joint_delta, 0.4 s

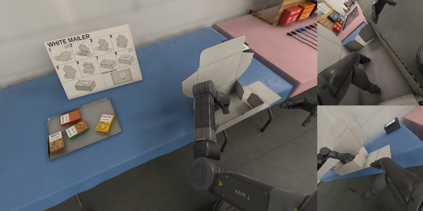R joints -18 52 -12 102 145 -31 -32, 348 -222 796, 4 95 -30, 100 -4 1, 96, tips 15 -12 123, 21 102 125, 4 106 125, -12 107 122, -28 104 102. L joints 43 16 -37 74 64 -77 -53, 509 52 775, 1 -2 -100, -14 99 -2, 94, tips 15 8 124, 20 -99 126, 4 -102 124, -12 -105 121, -28 -100 104. Torso joints 284. Base. Camera 141 470 1454, 60 -20 -77, -39 -92 -6

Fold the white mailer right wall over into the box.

R491272637330445375461500t500500500i500503499m500500500r500500500l500501500 L501498495493495497501502t500501500i500496499m500498501r500500500l499497498 B500500500
